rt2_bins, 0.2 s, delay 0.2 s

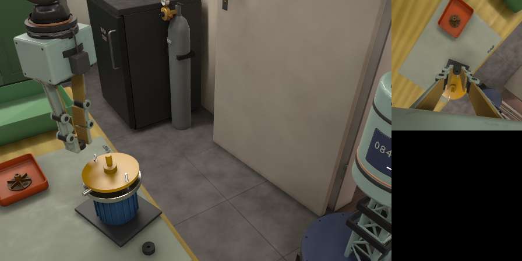R 912 -295 206, 1 0 -100, -86 -51 0, 25. Camera 1039 391 671, -44 -70 -57, -84 54 0

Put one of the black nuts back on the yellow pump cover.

0 121 135 124 128 128 163 233
